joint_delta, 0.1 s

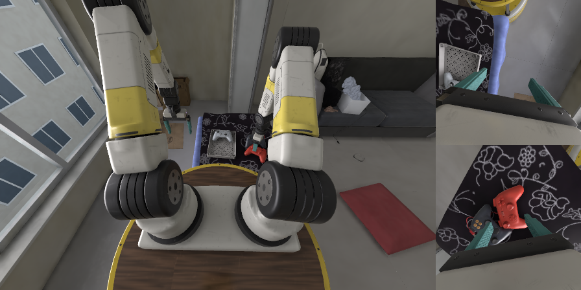R joints 2 57 -11 108 -42 5 -27, 593 -250 127, 16 -9 -98, -85 49 -18, 83. L joints 2 40 -9 110 -6 29 -4, 566 233 260, 0 0 -100, 0 100 0, 110. Camera -56 1 840, 67 1 -75, 2 -100 0

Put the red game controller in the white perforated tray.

R507498495507499494498500
